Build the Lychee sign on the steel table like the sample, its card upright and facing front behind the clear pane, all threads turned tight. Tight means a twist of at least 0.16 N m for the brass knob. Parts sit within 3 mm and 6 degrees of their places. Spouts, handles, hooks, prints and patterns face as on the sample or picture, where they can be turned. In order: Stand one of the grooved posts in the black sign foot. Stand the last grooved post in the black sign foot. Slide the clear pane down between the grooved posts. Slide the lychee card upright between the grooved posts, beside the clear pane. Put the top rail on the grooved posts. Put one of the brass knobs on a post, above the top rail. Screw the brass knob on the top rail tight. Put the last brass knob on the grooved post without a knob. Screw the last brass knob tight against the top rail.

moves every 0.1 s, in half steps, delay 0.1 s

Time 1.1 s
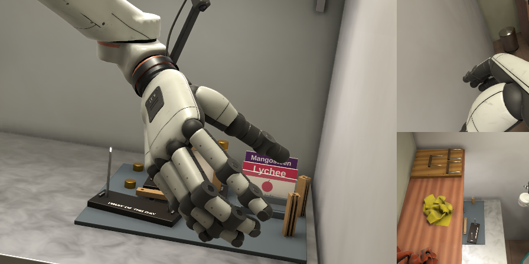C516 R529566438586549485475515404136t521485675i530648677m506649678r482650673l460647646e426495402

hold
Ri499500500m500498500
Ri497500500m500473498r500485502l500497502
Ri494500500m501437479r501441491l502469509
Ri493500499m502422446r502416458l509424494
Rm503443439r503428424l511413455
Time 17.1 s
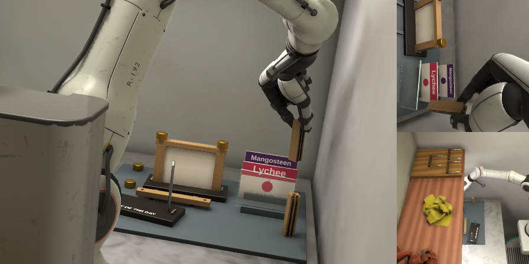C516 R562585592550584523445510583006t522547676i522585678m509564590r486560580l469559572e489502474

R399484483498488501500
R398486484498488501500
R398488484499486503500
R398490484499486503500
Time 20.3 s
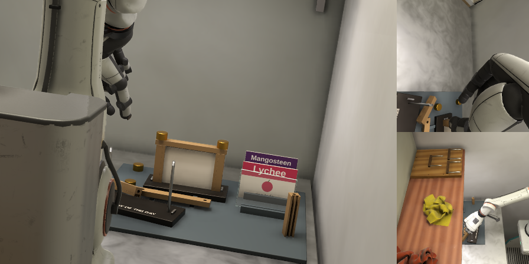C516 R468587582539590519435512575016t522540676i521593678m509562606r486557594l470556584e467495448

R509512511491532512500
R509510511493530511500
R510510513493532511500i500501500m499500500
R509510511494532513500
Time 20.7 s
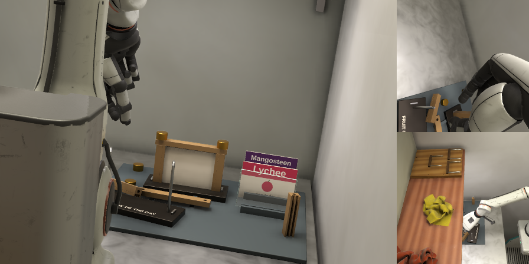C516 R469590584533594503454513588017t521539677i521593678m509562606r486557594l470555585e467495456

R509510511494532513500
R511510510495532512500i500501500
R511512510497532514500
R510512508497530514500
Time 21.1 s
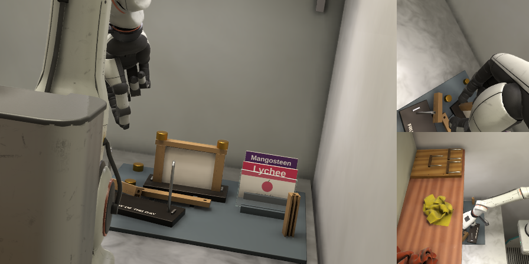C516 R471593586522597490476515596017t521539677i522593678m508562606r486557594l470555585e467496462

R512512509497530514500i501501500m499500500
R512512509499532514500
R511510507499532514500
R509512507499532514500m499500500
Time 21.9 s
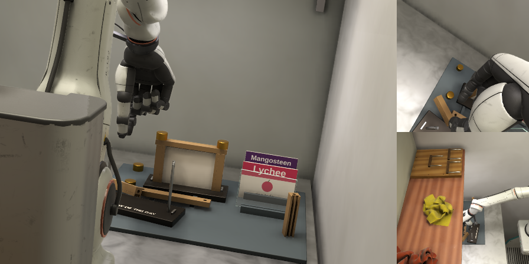C516 R474598590491598484521518596017t521539677i524593678m507562606r486557594l470555585e469498469

R510512506504532514500
R510512506505532513500m499499500
R509512504506532515500
R508512502506530515500m499500499
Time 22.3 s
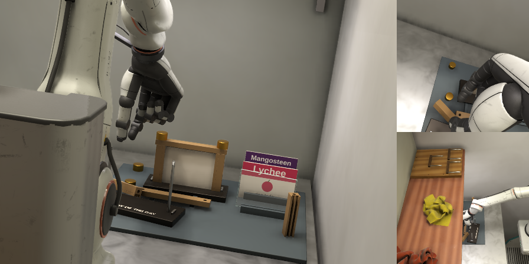C516 R475602592477597491543519589017t521539677i525593678m506562606r486557594l470555585e469498470

R509512504507530512500m498500499
R508512502506528510500i500501500
R507510500508526509500
R504508500506518506500i501501500
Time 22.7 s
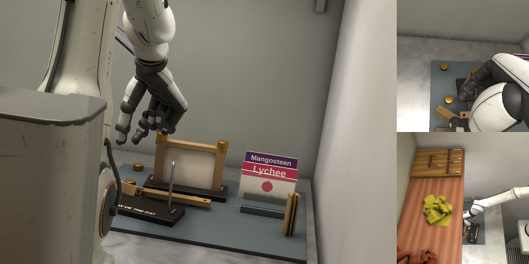C516 R476605594466594502560520578017t521539677i526593678m505562606r486557594l470555585e470498470

R503512498502510503500m498500500
R502530499
R502548499i500501500m498500500
R502562499i500501500
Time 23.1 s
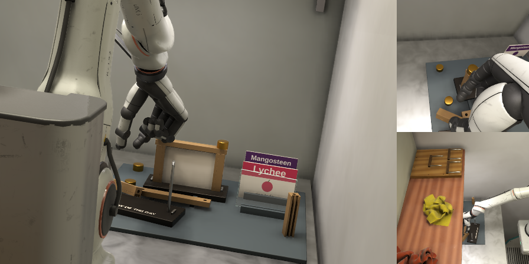C516 R477608594463593507566520572017t521539677i527593678m504562605r486557594l470555585e470498470

R502564499m498500500
R501550497i501501500
R501528497m498500500
R501510497m498500500
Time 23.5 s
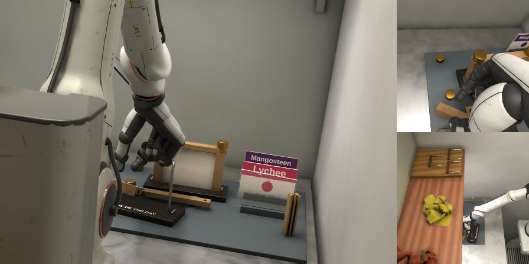C516 R477622595463593507566521572017t521539677i529593678m502562605r486557594l470556585e471500477

hold
hold
hold
Rr499500500
R502498496
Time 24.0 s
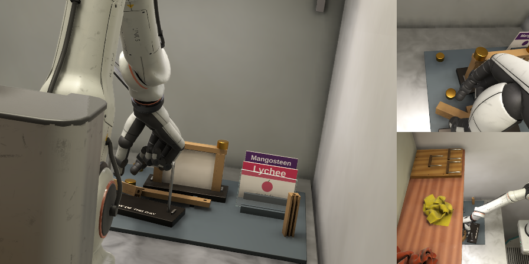C516 R477623595464593507566520572017t521539677i530594678m501562605r486557594l470556585e471500477

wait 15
Rr499500499
hold
hold
hold
hold
hold
hold
hold
hold
hold
Rt500492500i502507500
hold
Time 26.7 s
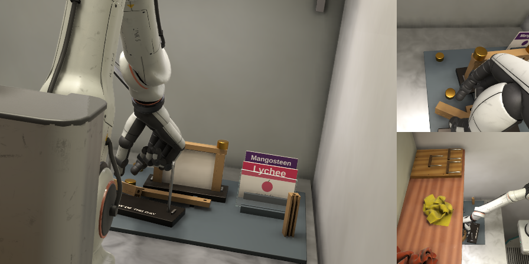C516 R477623594464593507566520572017t521539677i530594678m501561605r484557594l469556585e471500477

Ri501506500
Rt500498500
hold
hold
Ri499500500
hold
hold
hold
hold
hold
hold
hold
hold
Ri499499500r499500500
hold
Rr500500499
Rr501500500
hold
hold
Rr499500500
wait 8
R502488499
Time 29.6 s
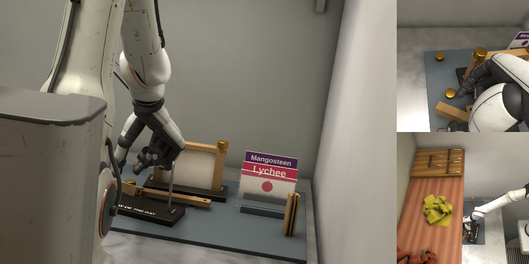C516 R477623594464593507566520572029t521532677i531602678m501561605r484557594l469556585e471500477

R502472499
R501448497
R501430497
R499416498
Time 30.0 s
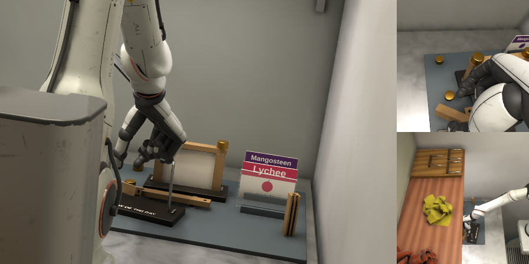C516 R477617594464593507566520572029t521532677i531602678m501561605r484557594l469556585e470499474

R499414498500500500500
R500414500
R501422497
R501444497
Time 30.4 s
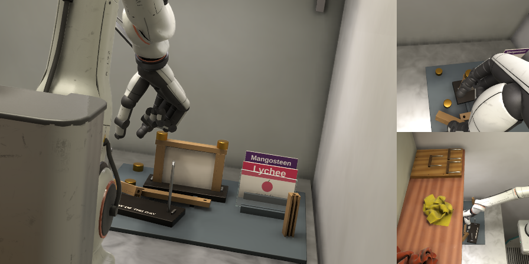C516 R477599595464593508567520572029t521532677i531602678m501561605r484557594l469556585e469497466

R500466500
R500486500
hold
R501498497
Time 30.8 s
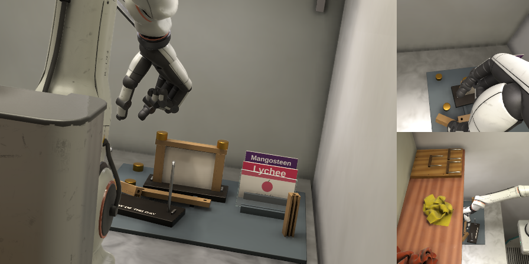C516 R477591595464593508566520572029t521532677i531602678m501561605r484557594l469556585e469496464

hold
Rr501500500
Ri499500500
Rt500493502i502507502m500500508
Rt500477503i505523503m503505533
Rt500465501i507539500m500538561
Rt501465498i507536497m501576563
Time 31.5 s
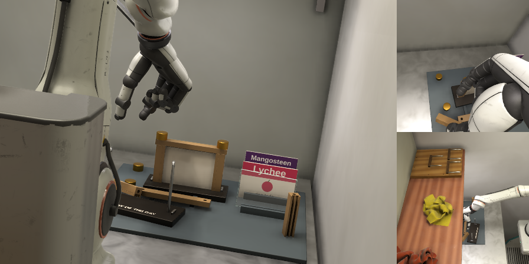C516 R477591595464593508566520572041t521523679i533612680m501560615r485557595l469556585e469496464

Rt500473495i506520496m499572539
Rt500486497i501508498m496543511
Ri498502499m500523500
Ri496504499m501514500
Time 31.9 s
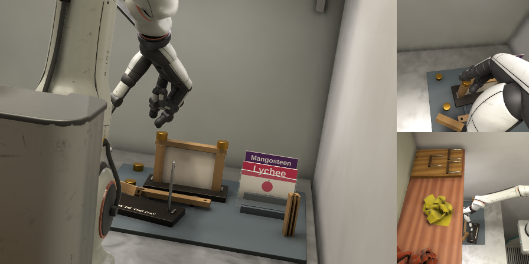C516 R477591595464593508566520572133t521486676i541645678m504635678r485557594l469556585e469496464

Rm502510500
Ri497503499m503501500
Ri495502499m501479499
Ri491501499m500439481
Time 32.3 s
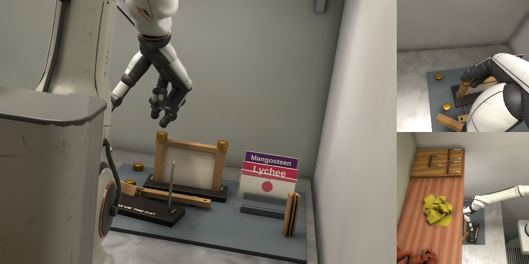C516 R477591595464593508566520572136t521485675i537647678m505649678r485557594l469556585e469496464

Ri491502499m500421447
Ri491504498m502442436
Ri494504498m501474454
Ri497502499m500494478
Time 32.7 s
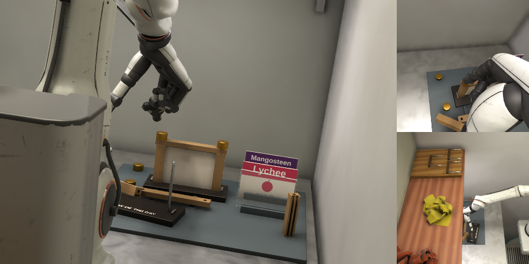C516 R477591595464593508566520572101t521485675i526647677m507568630r485557594l469556585e469496464

Ri498501499m500498492
Rm501499494
hold
Rt500506501i499499500
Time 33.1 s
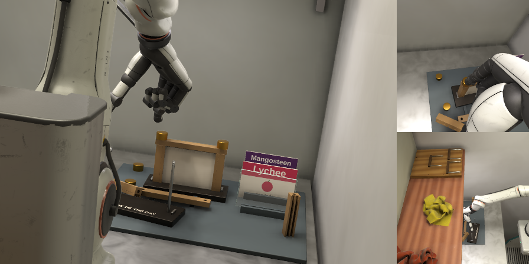C516 R477591595464593508566520572097t521485675i522644678m507562607r485557594l469556585e469496464

Rt500512501i500495500
Rt500515501i500492500
Rt500513500i500493499
Rt500512500
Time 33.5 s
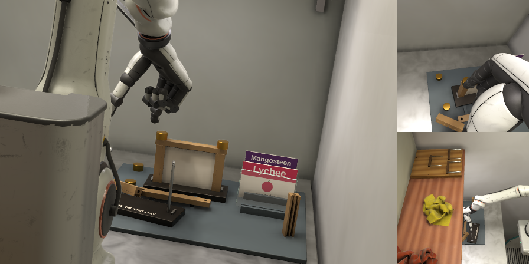C516 R477591595464593508566520572081t522496677i522635680m508561606r485557594l469556585e469496464

Rt500512500i500495499
Rt500513500i500491499
Rt500511500i500490500
Rt500510500i500489500
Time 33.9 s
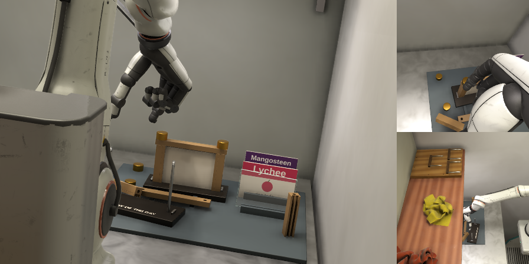C516 R477591595464593508566520572061t522511677i522627678m508561606r485557594l469556585e469496464

Rt500510500i500488500
Rt500509500i500489500
Rt500509500i500488500
Rt500509500i500488500
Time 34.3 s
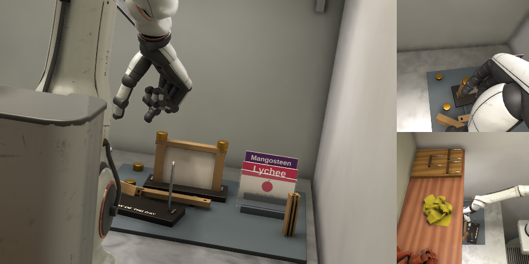C516 R477591595464593508566520572042t522524677i522612678m508561606r485557594l469556585e469496464

Rt500509500i500488500
Rt500509500i499489500m501501500
Rt500503500i499494500
Rt500503500i499495500
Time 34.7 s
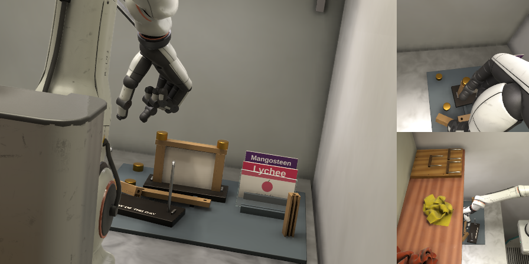C516 R477591595464593508566520572024t522534677i522598678m509561605r485557594l469556585e469496464

Rt500500499r500500499l501500499
Rt500504499i500494499m500500499r500500498l501500498
Rt500503500i500499499m499500500r500500499l501500500
Rt500502500i500497499l501500500
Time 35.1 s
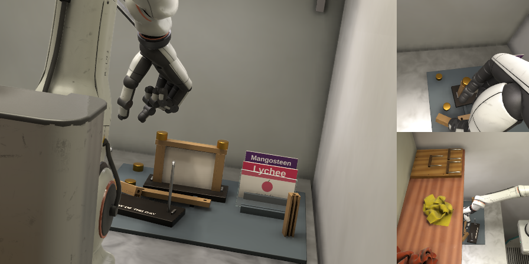C516 R477591595464593508566520572019t522537676i521593678m509562605r485557594l470556584e469496464

R501506497t500499500i500502500r500500501
R501516497t500500501
R501532497
R501548497t500501500
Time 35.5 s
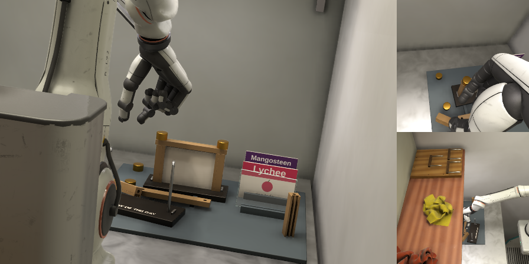C516 R477593594464593508566520572017t522538676i522592678m509562605r485557594l470556584e469496464

R501560497
R501566497
R501566497i500501500
R501566497m499500500
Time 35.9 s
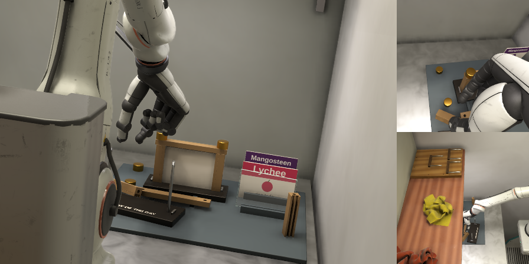C516 R477605594463593507566520572017t522539676i522592678m509562605r485557594l470555584e470498469

R500562496
R500556496i500501500
R501538497
R501524497
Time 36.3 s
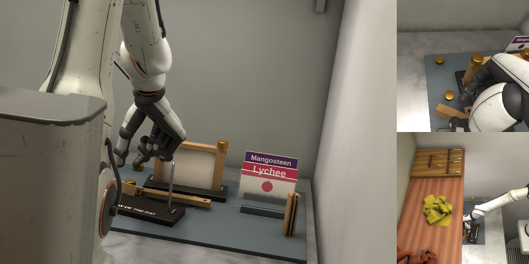C516 R477619594463593507566520572017t522539676i522593678m508562606r485557594l470555584e470499475

Ri501501500
R501502497m499500500
R501498497
hold
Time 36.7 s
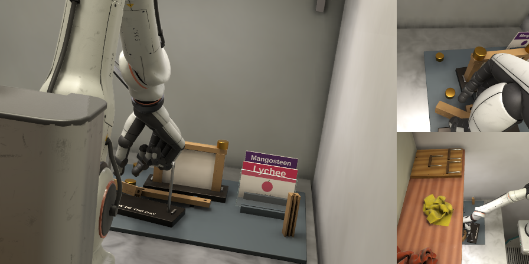C516 R477623594464593508566520572017t522539676i524593678m507562606r485557594l470555584e471500477

Rm499499500
R501504497500502500500i501500500
R501512497m499500500
R499522498499504503500m499500500
R499528498499506503500
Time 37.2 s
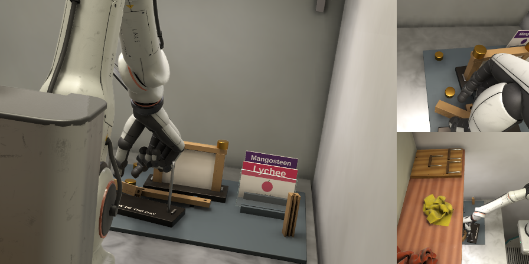C516 R477624594464593508567520572017t522539676i525593678m507562606r485557594l470555584e471500477

R501526497i501501500m499500500
R501520497500502500500t499501500i499502500
R502514499t500504500i499499500
R501510497i499500500
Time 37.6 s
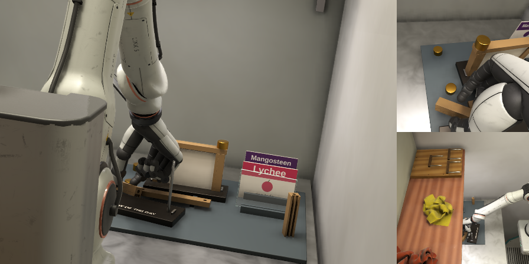C516 R477630594463592508569522569017t522540676i526593678m506562606r485557594l470555584e471502481

R501506497t500504500i500499500
Rt500503500i500499500m499500500
Rt500504500
Ri500499500
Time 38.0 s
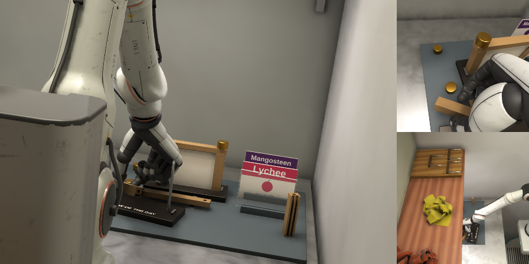C516 R477631594463592508569522569013t522543676i526593678m505562606r485557594l470555584e471502482

Rt499504500m499500500
Rt500505500i501499500
Rm499500500
Rt500506499m499500500
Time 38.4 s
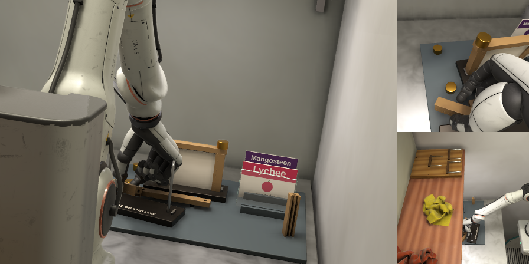C516 R477631594462592508569522569011t522545677i527592678m505562605r485557594l470555584e471502481

Rt499507499m498500500
Ri500504500
Ri500505500
Rt499506499i500505500
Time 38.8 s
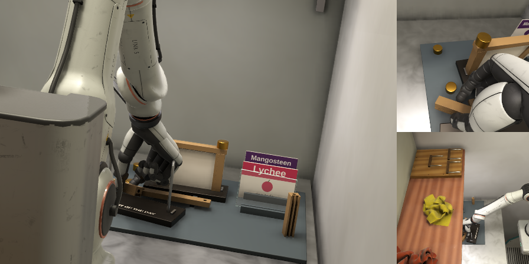C516 R477631594462592508569522569008t522548677i528593678m503562605r485557594l470555584e471502481

Rt499506499i500505500m499500500
Ri500505500m498500500
Rt499506499i500505500
Ri500505500
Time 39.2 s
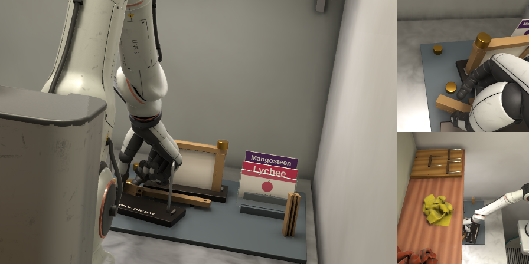C516 R477631594462592508569522569010t522550677i529600678m502561605r485557594l470555584e471502481

Rt500506499i500505500
Ri500505500
Ri499504500
Rt499505499i499504500
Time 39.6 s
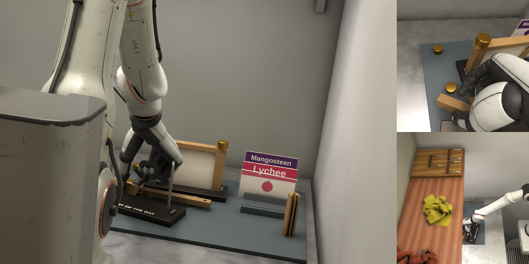C516 R477631594462592508569522569011t522552677i530607678m501561605r485557594l470555584e471502481

Ri499504500
Ri499504500
Rt499505500
Ri499503500
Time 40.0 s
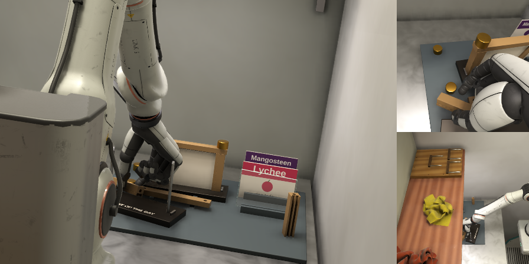C516 R477631594462592508569522569011t522554677i529611678m501561605r485557594l470555584e471502481

hold
Rt499502499i499501500
Rt500506498i500496500m500500499r500500498l500500499
Rt500509496i500492499m500499496r500500496l501500496
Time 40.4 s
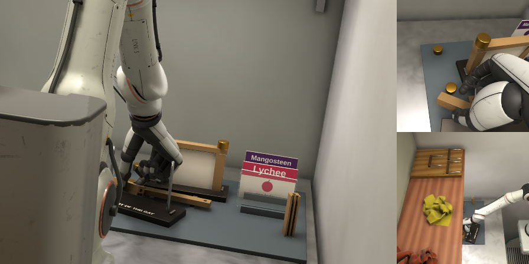C516 R477631594462592508569522569011t522555677i528613678m501561605r485557594l470555584e471502481

Rt500512496i500490499m500499495r500500496
Rt500511496m500499495r500500496l502501496
Ri499496500m500499495r500501496l501501496
Rt500511497i498497500m500499495r500501496
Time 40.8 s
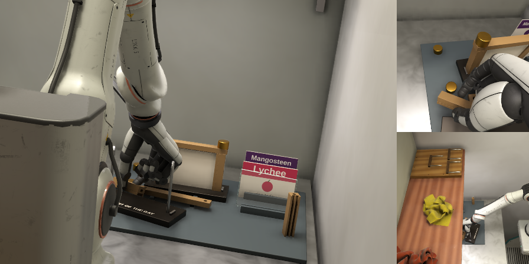C516 R476631594462592508569522569003t523558676i528603677m502560600r485557589l470556580e471502481

Ri497498500m500500495r500501496l500501497
Rt500512497i498498500m500500495r500501496l500501497
Ri498498500m500500496r500501496l500501497
R503504501t499512496i498497499m501501496r500501496l500501497
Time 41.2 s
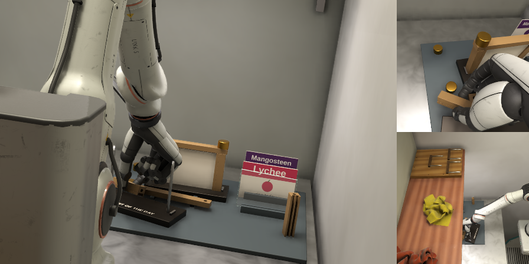C516 R476631593462592508569522569000t523559677i525600677m502560594r485558584l469558576e471502481

R503500501t499513496m502501497r500501497l500501497
R503494501i499497499m503502498r500502498
R502486499t501506499i500496500m503502498r500502498
R501480497t501501500i500498500r500502499
